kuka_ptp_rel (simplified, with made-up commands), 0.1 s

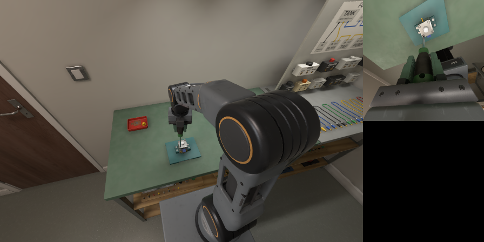R joints -7 2 119 0 59 21, 413 45 232, 0 0 -100, -24 -97 0, 31. Torso joints 567. Base. Head -15 47. Camera 16 146 715, 66 -18 -73, -26 -97 0

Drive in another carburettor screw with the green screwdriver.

PTP_REL {A1 0.00, A2 -0.22, A3 0.28, A4 -0.14, A5 -0.33, A6 12.51}
GRIP(23.8)
